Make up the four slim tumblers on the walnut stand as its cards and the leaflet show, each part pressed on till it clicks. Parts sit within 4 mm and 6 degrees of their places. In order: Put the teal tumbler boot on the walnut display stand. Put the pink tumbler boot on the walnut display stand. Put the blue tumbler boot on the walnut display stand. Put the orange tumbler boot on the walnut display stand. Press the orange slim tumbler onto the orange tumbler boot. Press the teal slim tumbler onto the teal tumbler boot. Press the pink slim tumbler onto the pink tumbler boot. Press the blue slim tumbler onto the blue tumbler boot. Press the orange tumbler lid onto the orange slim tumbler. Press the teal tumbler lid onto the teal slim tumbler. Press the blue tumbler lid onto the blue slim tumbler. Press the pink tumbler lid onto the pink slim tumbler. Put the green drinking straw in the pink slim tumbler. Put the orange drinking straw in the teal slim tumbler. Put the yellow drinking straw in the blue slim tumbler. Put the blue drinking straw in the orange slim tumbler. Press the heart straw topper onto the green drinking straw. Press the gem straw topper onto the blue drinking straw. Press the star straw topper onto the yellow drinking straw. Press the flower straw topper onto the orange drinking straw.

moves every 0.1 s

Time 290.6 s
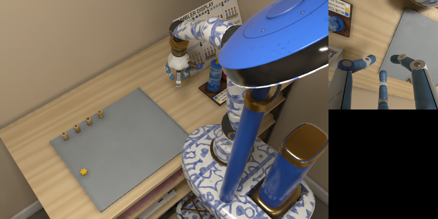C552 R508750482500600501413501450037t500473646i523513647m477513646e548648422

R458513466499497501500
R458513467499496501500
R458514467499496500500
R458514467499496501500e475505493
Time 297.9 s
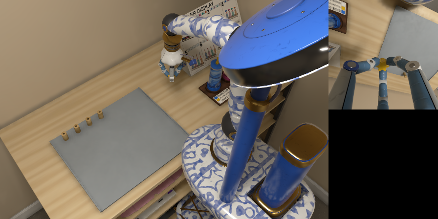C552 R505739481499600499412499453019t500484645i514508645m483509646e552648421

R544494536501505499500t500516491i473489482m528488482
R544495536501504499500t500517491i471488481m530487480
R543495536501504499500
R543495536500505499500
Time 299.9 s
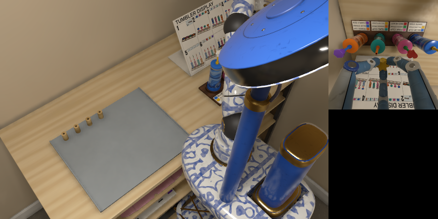C552 R596733554500600499402500482019t500484645i515508646m484509646e560680480

R515515513
R506510506
hold
hold
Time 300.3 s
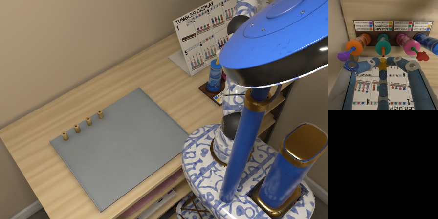C552 R598736556500600500401500483019t500484645i515508646m484509646e565685483

Rt500515492i470489480m531488479
R499502501
R499510501500501500500
R498519500500503500500
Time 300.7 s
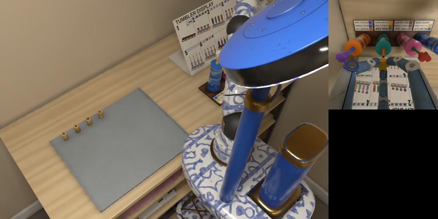C552 R598739556500600500401500484019t500484645i515508646m484510646e564685483

R498520500e490502502
R498516500
R500513500
R500511500
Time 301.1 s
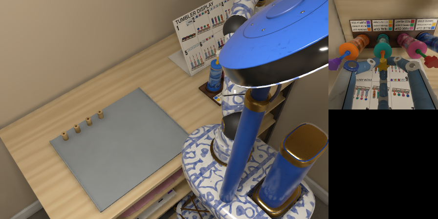C552 R597746556500600500401500485019t500484645i515508646m484510646e561685484

R500510500
R500513500t500515493i469490481m530487480
R500513501
Rt500518490i473484481m527484482
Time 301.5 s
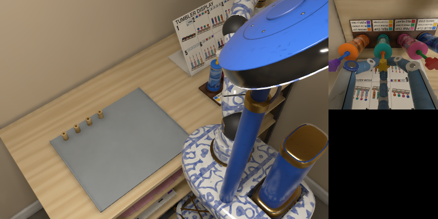C552 R597747556500600501401500485020t500483645i515509645m484510645e560685484

hold
hold
R500506501t500511496i485492493m515492493
R500501501t500501500i499501501m501501501
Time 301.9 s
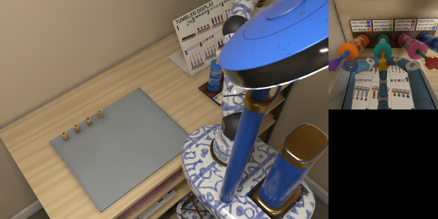C552 R597746556500600500401500485021t500481646i515508646m483509645e560685484

R500501501t500501499i500501500m500501500
Rt500500499i501501500m499501500
Rt500500499i501501499m499501499
R500499500t500499500i501501500m498501500
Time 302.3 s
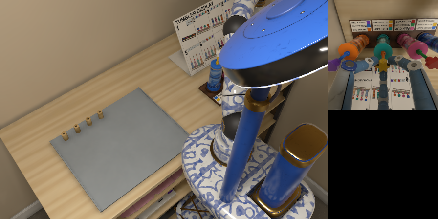C552 R597746556500600500401500485026t500480645i517510646m481511646e561685484

R499490498t500491501i509506500m492504500
R498480495t500482501i516509500m487507500
R497475489t500482501m487507501
R496475485t500490500i510505500
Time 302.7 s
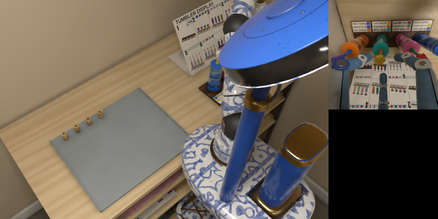C552 R596738553500600500401500485057t500462646i531518646m469518646e560682481

R495478479t500497500
R493481475
R492484469e482475475
R490485464e481473470
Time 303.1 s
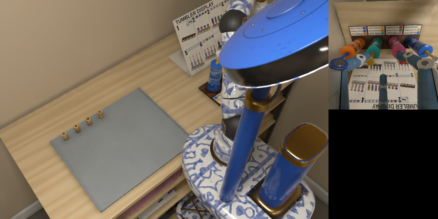C552 R593731542500600501401500485062t500461646i534519646m467519647e554671472

R490486461e484472465
R490487461e488474463
R492490467
R494493476
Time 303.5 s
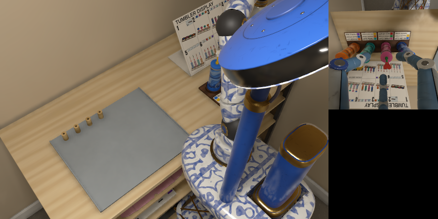C552 R589726527500600501401500485062t500461646i534519646m467519647e549660457

R497496488
R499498496
hold
hold
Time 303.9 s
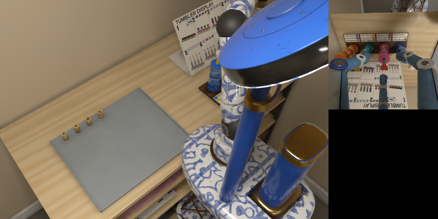C552 R589725525500600500401500485062t500461646i534519646m467519647e549659454

hold
hold
hold
hold
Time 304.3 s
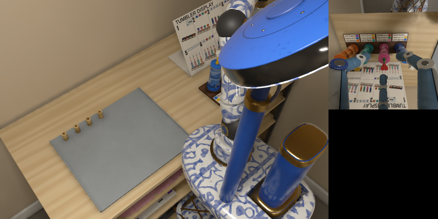C552 R589725525500600500401500485062t500461646i534519646m467519647e549659454

hold
hold
hold
hold
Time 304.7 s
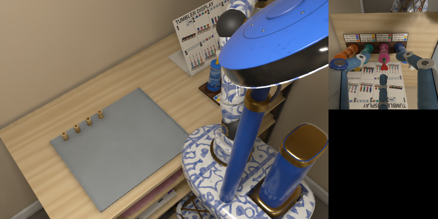C552 R589725525500600500401500485062t500461646i534519646m467519647e549659454

done
